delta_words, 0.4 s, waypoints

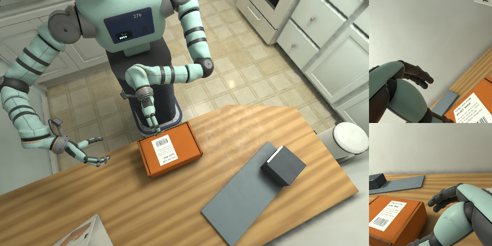R -291 641 168, 73 56 39, 45 3 -89, 64, tips 12 1 105, 18 77 105, 3 77 105. L -110 637 249, 24 81 -54, -32 59 74, 64, tips 13 -1 105, 18 -77 105, 3 -78 105. Base. Camera 1662, 0 92 39, 100 0 0

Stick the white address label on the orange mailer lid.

done
